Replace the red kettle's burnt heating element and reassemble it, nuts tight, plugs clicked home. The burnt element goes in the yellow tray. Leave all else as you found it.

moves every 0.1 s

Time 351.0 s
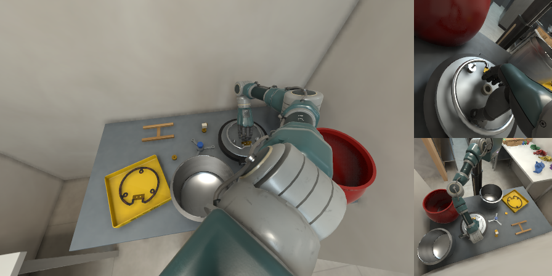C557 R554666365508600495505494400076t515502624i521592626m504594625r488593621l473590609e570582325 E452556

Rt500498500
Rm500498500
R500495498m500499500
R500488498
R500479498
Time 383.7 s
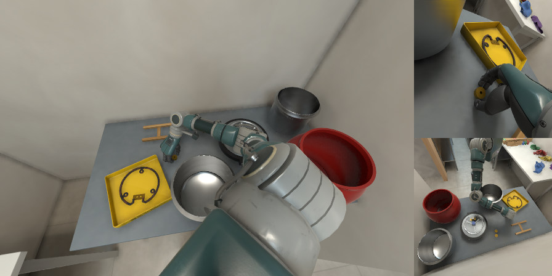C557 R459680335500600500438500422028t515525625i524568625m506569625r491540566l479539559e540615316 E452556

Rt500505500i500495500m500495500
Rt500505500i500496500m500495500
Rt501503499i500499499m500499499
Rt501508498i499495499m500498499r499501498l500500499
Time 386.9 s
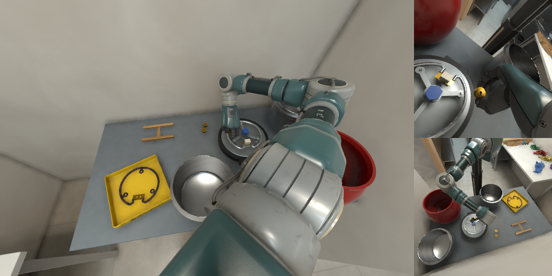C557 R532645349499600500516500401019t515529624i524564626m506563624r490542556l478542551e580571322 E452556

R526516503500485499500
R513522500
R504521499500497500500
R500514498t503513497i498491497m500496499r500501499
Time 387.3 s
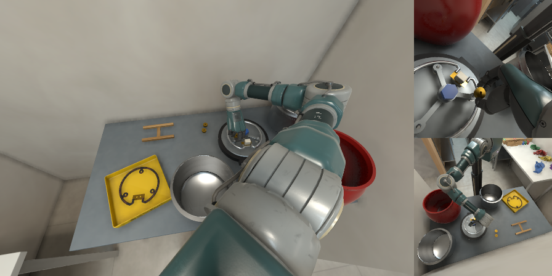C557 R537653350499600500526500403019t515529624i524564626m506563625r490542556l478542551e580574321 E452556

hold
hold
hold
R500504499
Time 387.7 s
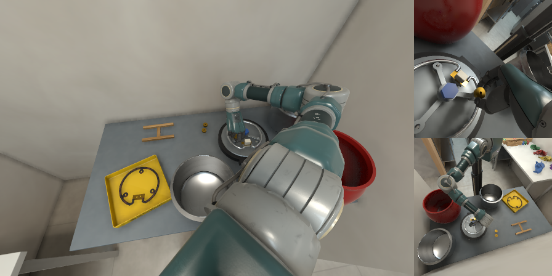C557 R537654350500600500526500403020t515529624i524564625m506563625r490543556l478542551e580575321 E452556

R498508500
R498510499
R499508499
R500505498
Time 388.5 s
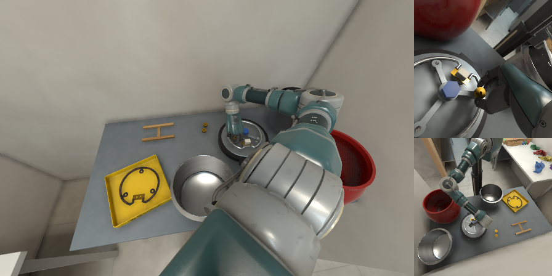C557 R536658350500600500517500402019t515529624i524563625m506562624r490543556l478542551e579579321 E452556

R501504498500533500500t502521493
R500503497500540500500
R500503497500543500500e515473495
R499503497501540501500
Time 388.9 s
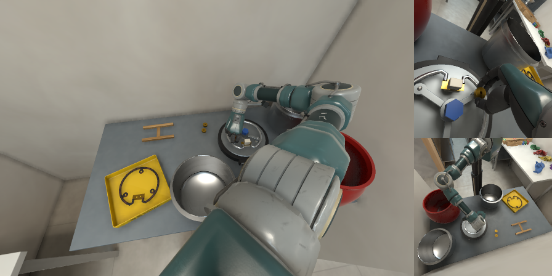C557 R537658350500600500464500407018t515529624i524563625m506561623r490543556l478542551e584572319 E452556

R499504497501536501500e517495485
R499504497500535501500e522519471
R501504497500541501500e526528460
R501500497500551500500e528531448
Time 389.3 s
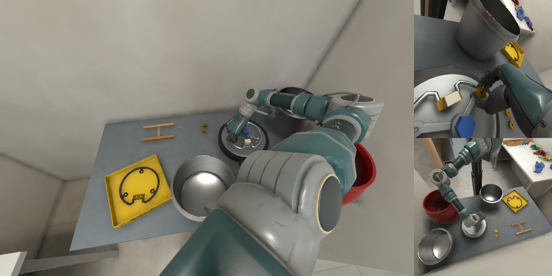C557 R537659349500600500421500438019t513529624i524563625m505562624r490543556l478542551e592574309 E452556

R502500496500560500500e526542433
R502501496500564500500e519547425
R502501496500563500500e508547425
R501501496500562500500t507520494m500492497e493553427
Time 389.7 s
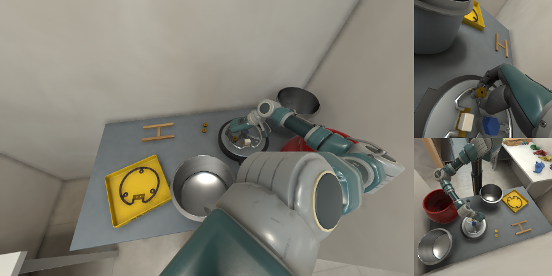C557 R537658349501600500402501520019t511531624i524564625m505564625r490543556l478542551e600591282 E452556

R501501497500561500500e478558430
R501501497500559500500e470552440
R500501496500558500500t507518495i498486496
R500501497500559500500e449550459
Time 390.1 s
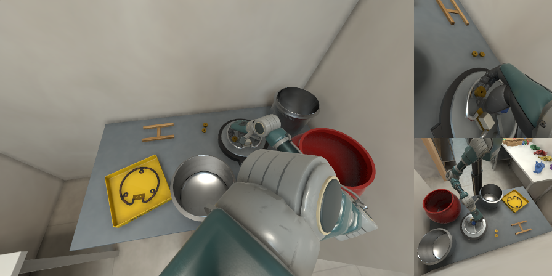C557 R537658350500600500439500579018t514532624i524565626m505565625r490543556l478542551e589611258 E452556

R500501497500560500500
R499501497500560499500i497484495e429548482
R498501497499559499500e443533500
R498501497499561499500e467518520
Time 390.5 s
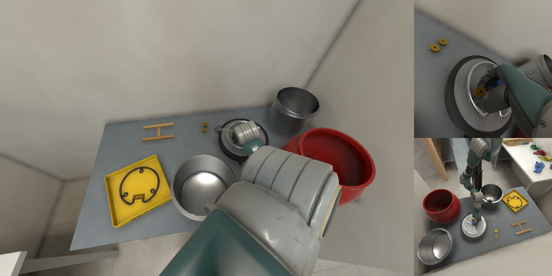C557 R537658350499600500527500596018t516532624i524566626m506564625r490543556l478542551e564630251 E452556

R499501498499560499500t502517494i498483494e481510534
R500500498500542499500e489505529
hold
hold
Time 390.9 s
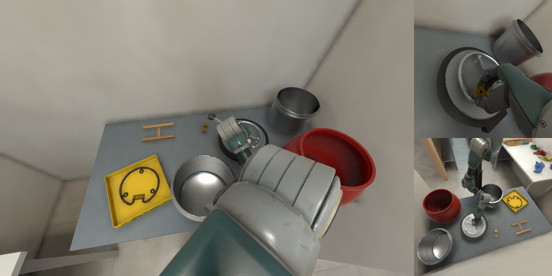C557 R537658349500600501568500573018t515531624i525565625m506563624r490543556l478542551e559632260 E452556

hold
R497499500t501510497i498491498m500496499
R494498503500497500500t500501500i500499500m500499500
R494498503500490500500t500499500i500501500m500501500
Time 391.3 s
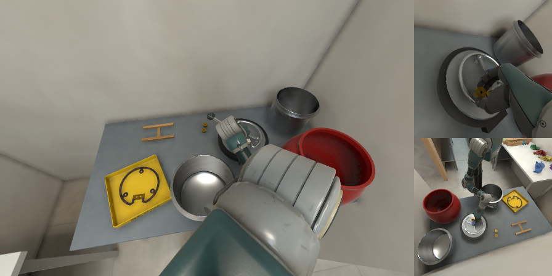C557 R536658350500600500567500575021t514529624i524565626m505564625r490543556l478542551e558632261 E452556

R495499502500479500500t501499500i500501500m500501500
R497499501500462500500t502498500i500502500m500501499e547477492
R499499501500447500500t501498500i500503500m500501499
R501500500500439501500t501494500i500505500m501504499r500499502l500499501
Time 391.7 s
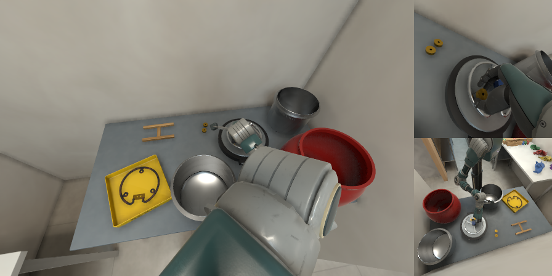C557 R535658351501600499515500599026t515526624i525568626m505567625r490543556l478542551e575624259 E452556

R501499499500439501500t500494500m501505500r500498506l501498505e572434512
R501499499501443501500i499502500m501503501r500499504l500499504
R499498500501447501500t500499500r500498504l500499503
R499499501500452501500r500499505l500500502
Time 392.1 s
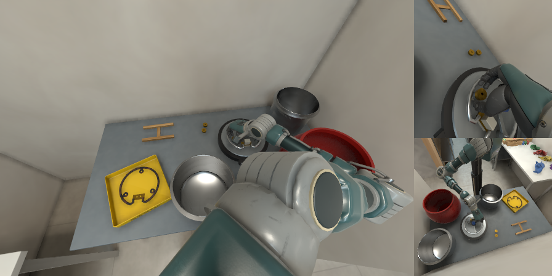C557 R535658350501600500440500580035t515522624i524571626m506571625r490540561l478540555e599597267 E452556

R499499502500458501500e520439548
R499499502500462500500r500501503l501500502e505469534
R499499501500463500500r500500502e494505516
R498498500500458501500l500500502e485529510
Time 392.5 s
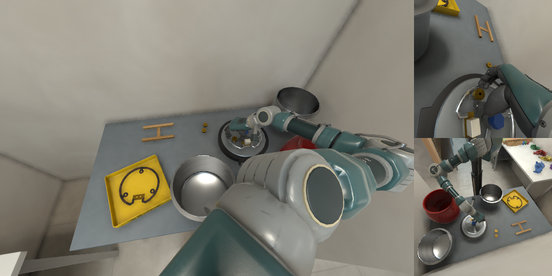C557 R536658351501600500407501538034t515522624i524571626m506571625r490540566l479540558e604582281 E452556

R498499499500453501500l500500502
R498499499500447501500
R498499500500442500500
R498499501500438500500
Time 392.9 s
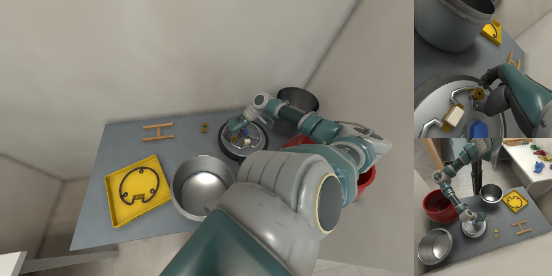C557 R535658351499600500407500463034t515522624i524571626m506571625r490540566l479540559e597587294 E452556

R498498501500437499500t500501500i500498500m500499500
R499498501500439499500t500505500i500494500m500495500
R501498500500440499500i500494500m500495500
R501498500500454499500t499505500i500494500m500494500
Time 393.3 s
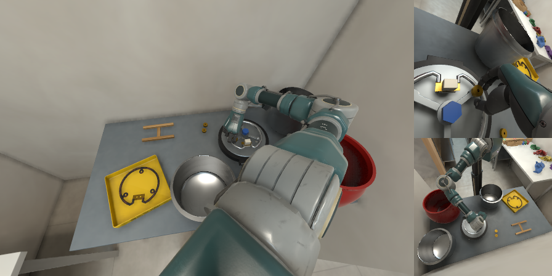C557 R535658351500600500467500406026t516526624i524568626m506566626r490540566l479540559e585581314 E452556

R501498500500477500500t499504500i500498499m500495500
R502500499500499500500t500504500
R502501498501513500500t501504499i499492498m500499499r500500499
R501501498501528499500t501510497i499488498m500496498r500500498l500500498
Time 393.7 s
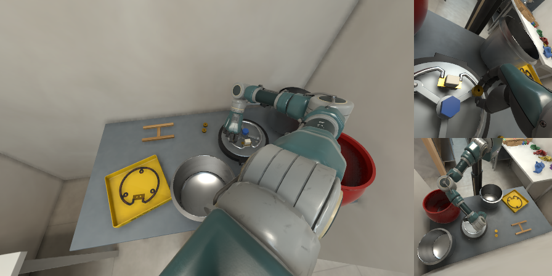C557 R535658351500600500466500406019t515531624i524568626m506562625r490540566l479540559e584580316 E452556

R500500498501543500500t502516494i498485496m499493496r500500497
R500501498500554500500t502517494i498486496m499493497r500500497l501500497
R501500498500560501500t503519494i498485496m500494498r500500497
R500500497500562500500m500498500r500500497l501501498
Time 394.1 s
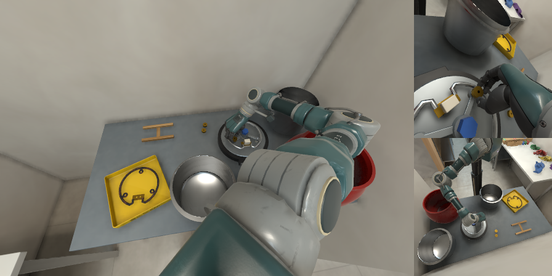C557 R535658351500600500417500445014t512531623i525564625m506557622r490540562l479540556e593583303 E452556

R500500497501563500500t506520493i498488497r500500497l500500498
R500501497501562500500t508517495i497490497r500500497l500500498e516524438
R499500496501560501500t510513497i497493498m500501501r500500497l500500498e503538435
R498501496500558501500t510510497i498494498m501503501l500501498e489548436
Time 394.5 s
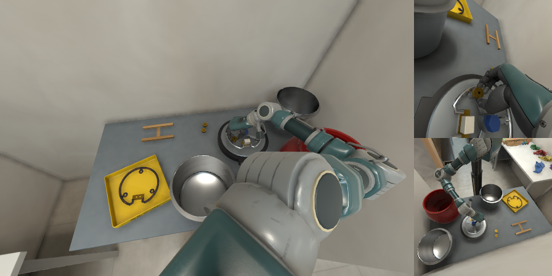C557 R536658351500600500407500537015t510531624i524563626m505557623r491540559l479540553e599592279 E452556

R497501496500557500500t510507498i499495498m501503501r500501498l500501498e481546445
R495501496500556500500t508504500i499496499m501504502e472546454
R494501496500557500500t509508499i498495499r499502500e458552459
R494501497500558501500t510516496i498493498m500500501e441558466
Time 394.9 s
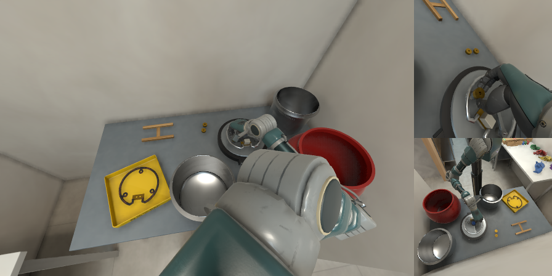C557 R536658351501600500460501592019t511529624i523563625m506562625r490541557l478541552e588612259 E452556

R494500499501560500500t511521494i499492498m500493497r499502500
R494500499500560500500t511517495i499493498m500494497r500501499l500501500e430546493
R493500500500561500500t511514496l500501499e443532511
R493500500501562500500t510512497i499493498m499495498r500501499e455522526
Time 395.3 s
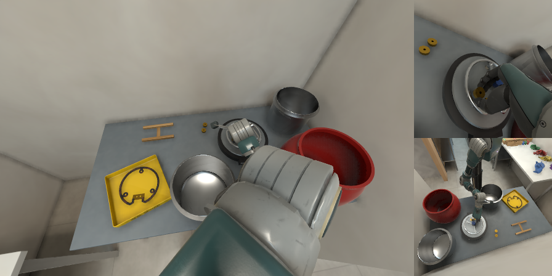C557 R536658351500600499542501591018t513530624i523564626m506562625r490542557l478542551e563630255 E452556

R492499501501548500500r500501499e465515526
R493499501501524500500t509514496
Rt509515495i499491497m500494497
R495499501t509516495
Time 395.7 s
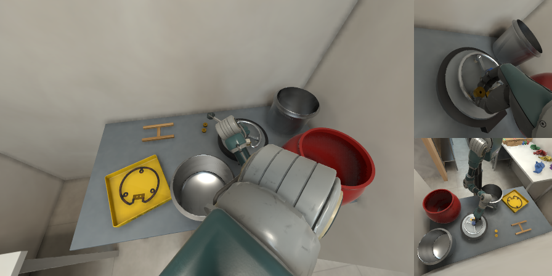C557 R536658350500600500569500573018t515531624i523565626m505562625r490543556l478542551e555634261 E452556

Rt508516495i499490497m500493497
R497499501t503507498i499495499m500497499
R500500499500498500500t499500500i500499500m500500501
R502501498500493500500t499499500i500501500m500501500
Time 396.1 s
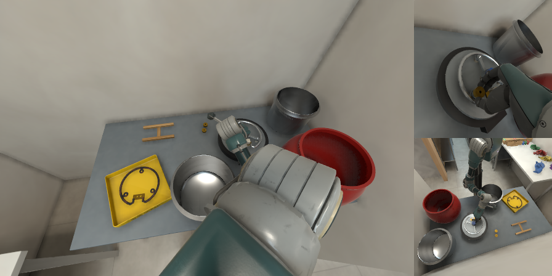C557 R537658350500600500567500574020t515529624i523566626m505563626r490543556l478542551e555633260 E452556

R501501499500485500500t500498500i500501500m500502500
R501501499500470500500t500498500i500502500m500503500
R502500499500453500500t500497500i500503500m500504500e561468488
R502500499501442500500t500494500i500505499m500507500r500500503l500499501
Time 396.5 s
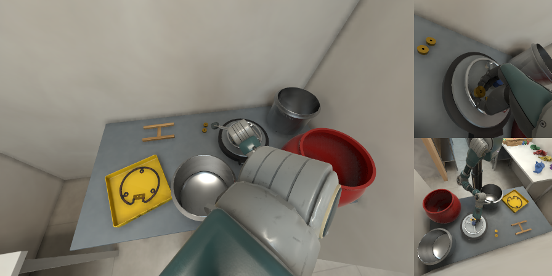C557 R538659350501600499524500597027t514527624i523570626m505567625r490543556l478542551e570627256 E452556

R501499499501438501500m501506500r500498506l501498505
R500499499500440501500i500501500r500499503l500498504
R500498500500445501500m501501500r500498505l501499506
R499499500500450501500r500499504
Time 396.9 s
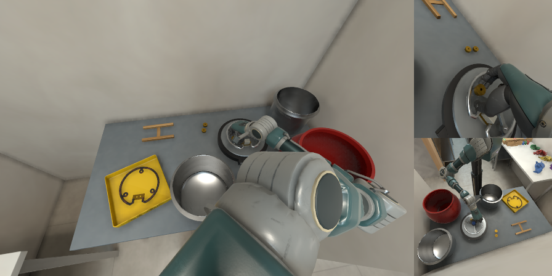C557 R537659350501600500446501584035t514522624i524573626m506572625r490541562l479540557e597601263 E452556

R499499500500455501500r500499504l501499504
R499499500500459500500i500498499l500500502e513456541
R499499501501460500500i500497499r500500502l500500501e498494523
R499499500500456501500r500500501e485526513
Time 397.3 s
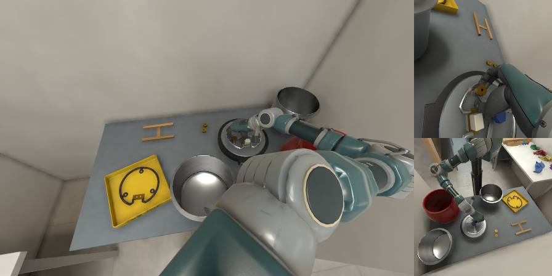C557 R538659350501600500408501540035t514522624i524572625m506572625r490540566l479539560e604583278 E452556

R498499499500450501500e481526523
R498499499500444501500
R498499501500440500500t501500500
R498498501500438500500i500501500
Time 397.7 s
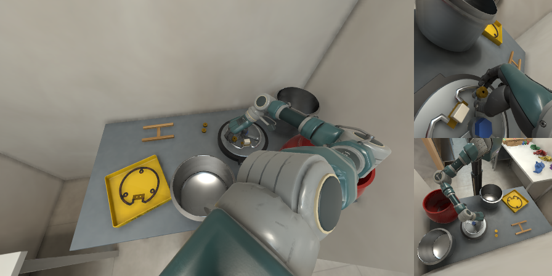C557 R537659350500600500407500463034t515522624i523570625m506572626r490540566l479539560e597589291 E452556

R498498501500438499500m500499499
R499498500500438499500t500505501i500496501m500495500
R500498500500438499500t500509500i500496500
R501498500500454500500t500505500i500495500m500495500
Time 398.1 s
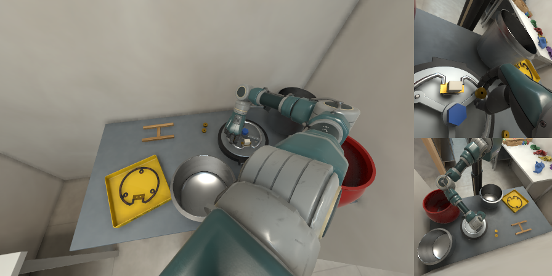C557 R537659350500600500468500405024t515528624i524567625m506567626r490540566l479539560e586582312 E452556

R501499500500478500500t500505500i500495500m500495500
R501500498500501500500t500504499i500497500m500497499
R501500498500515500500t501512496i499494498m500494497r500500497l500500497
R501501498500531500500t502519493i499491496m499490495l501500497
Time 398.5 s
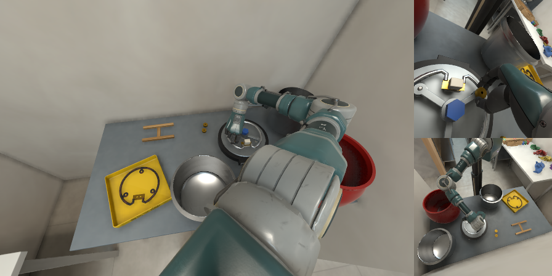C557 R537659350500600500464500407020t515531624i524564625m507567625r490540564l479539558e585581314 E452556

R500501497500547500500i499491497m499489496r500500497
R500500497501558500500t502515496i499492498r500500497l501501498
R501500497501562500500t502517495i498492498l500500498e528516448
R502501498500563500500t502518494i498492498m500489496r500500497l500500498
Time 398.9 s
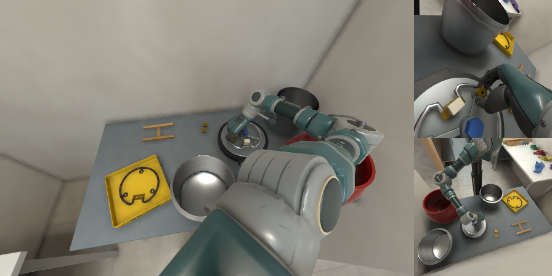C557 R537659350500600500408500460018t515532624i523564625m506566625r490540561l479540555e595585299 E452556

R502501498500563500500r500500497l500500498e519519440
R501501498501562500500i499491497l500501498e510528436
R501501499501561500500i499490497r500501497l500501498e493545432
R502501499501560500500e481550436
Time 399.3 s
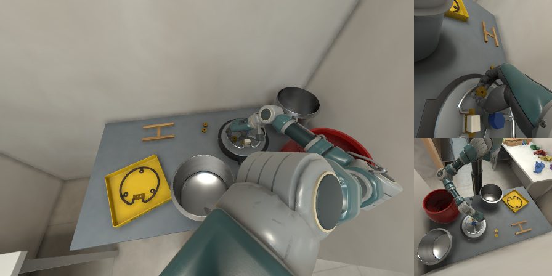C557 R537658350500600499410500544018t515533623i524565625m506567625r490541558l479541553e599597274 E452556

R502502499500559500500e473546445
R502502499500558499500t501516495m499487495r499501499l500501499e463546455
R502502499500558499500
R502502499500559499500
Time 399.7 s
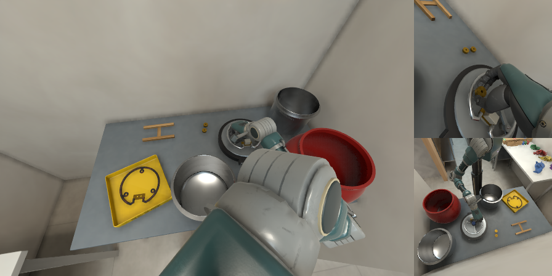C557 R537658350499600500469500595018t517533624i524566625m506567625r490542557l478542552e585616255 E452556

R502501499500559499500i498488497r500501499l500500499e430548484
R502501499499559498500e445534502
R502501499499560498500e462521520
R502501498500558498500t497517494m500489496r500501500e475513532
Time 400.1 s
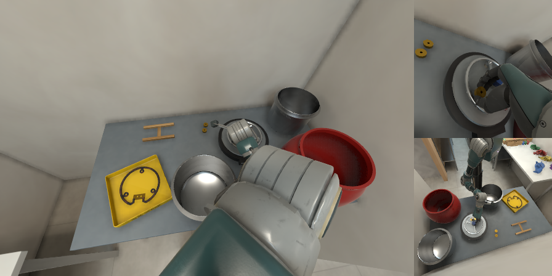C557 R537658350498600500549501587018t518531624i525564625m506565625r490543556l478542551e563631254 E452556

R503500498500539498500e486507525
R503500497500517498500
Ri498491497m500492497
hold
R503500497499500499500t497515495i498494498m500494498
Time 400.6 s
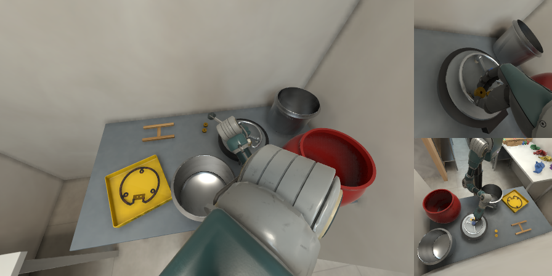C557 R537658350499600501568500573019t518530624i525564625m507564625r490543556l478541551e559632260 E452556

R501500499499499499500t499505499i499498499m500498499
R500500500499497499500t500499500i500501500m499500500
R500500500500490499500t500499500m500501500
R500500500500480500500t500499500i500502500m500502500
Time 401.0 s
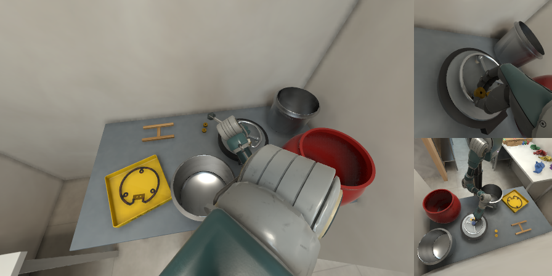C557 R537658350500600500564500577022t519528624i525565625m506565625r490543556l478541551e560632260 E452556

R501500499500463500500t499499500i500502500m500503500e547476490
R501500499500447500500t498496500i500506500m500505500r500499501l500499501
R501500499500438500500t496495499r500500503
R499499499500437500500t497496500r500498506l501498505e573433514
